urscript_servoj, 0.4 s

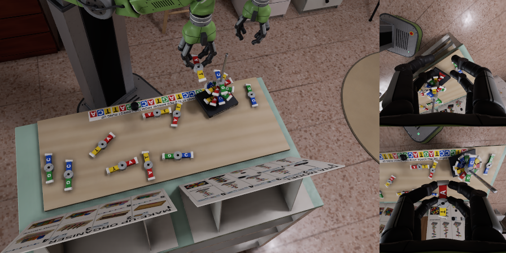R joints -28 -7 75 49 108 156 80, 485 -8 282, 6 -6 -100, 53 85 -2, 18, tips 18 -16 146, 18 18 146, -18 17 146, -18 -18 146. L joints 13 -16 74 48 134 133 -40, 493 281 192, 1 -4 -100, 93 36 0, 32, tips 18 24 146, 18 -24 146, -18 -24 147, -18 24 147. Torso joints 833. Base. Camera 907 -552 1063, -30 40 -87, 73 69 6
servoj([-0.4837, -0.1138, 1.3100, 0.8557, 1.8801, 2.7264, 1.3954]) # right
rq_move(219) # right
set_thumb([0.018, -0.016, 0.146]) # right
set_index([0.018, 0.018, 0.146]) # right
set_middle([-0.018, 0.017, 0.146]) # right
set_ring([-0.018, -0.018, 0.146]) # right
servoj([0.2260, -0.2843, 1.2935, 0.8292, 2.3383, 2.3151, -0.6982]) # left
rq_move(190) # left
set_thumb([0.018, 0.024, 0.146]) # left
set_index([0.018, -0.024, 0.146]) # left
set_middle([-0.018, -0.024, 0.147]) # left
set_ring([-0.018, 0.024, 0.147]) # left
set_torso([0.833])
set_base([0.000, 0.000, 0.0000])

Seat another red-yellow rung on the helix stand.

servoj([-0.5990, 0.1447, 1.2313, 0.6708, 1.9818, 2.6288, 1.0955]) # right
rq_move(249) # right
set_thumb([0.019, -0.002, 0.140]) # right
set_index([0.018, -0.002, 0.138]) # right
set_middle([-0.018, -0.005, 0.137]) # right
set_ring([-0.018, 0.004, 0.137]) # right
set_middle([-0.018, -0.024, 0.146]) # left
set_base([0.000, 0.000, 0.0001])
